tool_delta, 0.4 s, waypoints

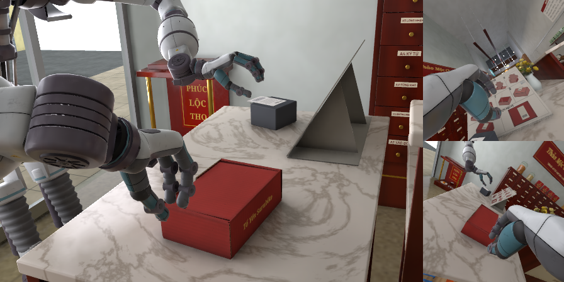R -87 320 576, 13 97 21, 50 -25 83, 13, tips 21 41 154, 30 75 154, 6 74 154. L 106 313 1272, 74 59 -34, -55 81 20, 40, tips 21 -28 153, 30 -88 154, 6 -88 155. Base. Camera 482, -2 36 93, 100 6 0

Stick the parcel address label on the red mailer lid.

R501499501500500500500t500500500i500500500m500500500 L412525459502507509499t500500500i500500501m500500500 B500500500
